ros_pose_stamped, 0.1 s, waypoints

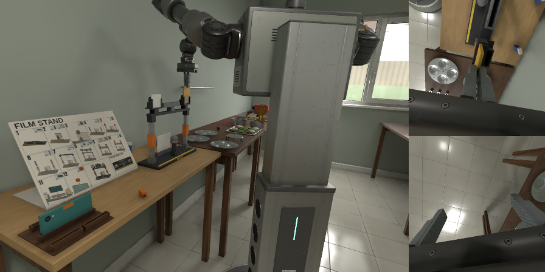R 543 -250 369, 0 0 -100, 0 100 0, 110. L 546 374 394, 0 1 -100, 47 88 1, 4. Camera -786 327 417, 97 -5 -23, -4 -100 4
right_pose: {position: {x: 0.5431, y: -0.2500, z: 0.3691}, orientation: {x: 0.000, y: -1.000, z: 0.000, w: 0.000}}
right_gripper: {position: 0.1100}
left_pose: {position: {x: 0.5456, y: 0.3736, z: 0.3940}, orientation: {x: -0.242, y: -0.970, z: -0.004, w: 0.001}}
left_gripper: {position: 0.0038}

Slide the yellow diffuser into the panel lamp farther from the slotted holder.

right_pose: {position: {x: 0.5429, y: -0.2507, z: 0.3690}, orientation: {x: 0.000, y: -1.000, z: 0.000, w: 0.000}}
left_pose: {position: {x: 0.5458, y: 0.3734, z: 0.3867}, orientation: {x: -0.247, y: -0.969, z: 0.000, w: -0.001}}
left_gripper: {position: 0.0000}
